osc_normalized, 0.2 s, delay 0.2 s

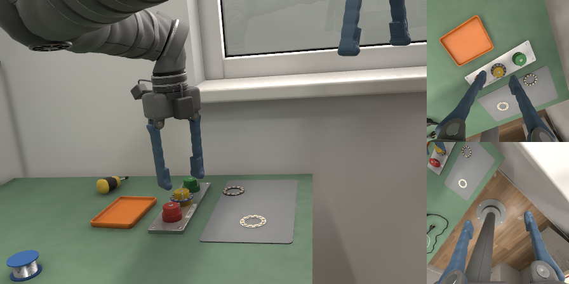R 400 -115 285, 0 0 -100, 17 -99 0, 124. L 624 147 68, 0 0 -100, 17 -99 0, 57. Camera -103 434 344, 86 -43 -27, -47 -88 -9

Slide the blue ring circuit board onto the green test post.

[0.000, 0.000, 0.000, 0.000, 0.000, 0.000, -1.00, 0.015, 0.000, -0.104, 0.000, 0.000, 0.000, 0.08]
